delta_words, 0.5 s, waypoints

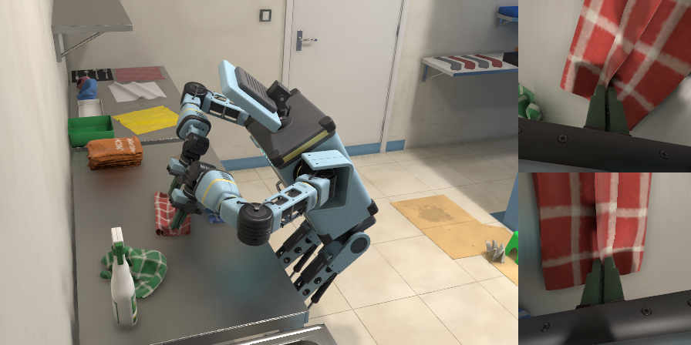R -289 965 1672, -43 89 -17, -82 -46 -34, 3. L -246 964 1446, -44 88 -18, 82 47 33, 2. Base. Camera 1887, 2 46 89, 100 -3 0

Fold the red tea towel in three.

R up 5 open 16 L up 5 tipright 1 open 16 B500500500
